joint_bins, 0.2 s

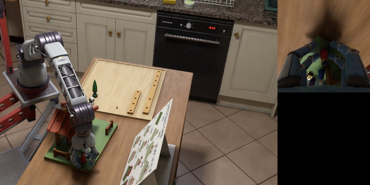R joints 94 51 63 0 66 101, 243 -713 47, 0 0 -100, -96 26 0, 35, tips 18 -26 146, 18 26 147, -18 19 145, -18 -19 145. Torso joints 383. Base. Camera -266 -1791 1253, 47 66 -58, 83 -55 5

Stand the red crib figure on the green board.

128 127 127 128 129 128 77 128 128 128 128 128 128 128 129 128 128 127 128 128 128 128 128
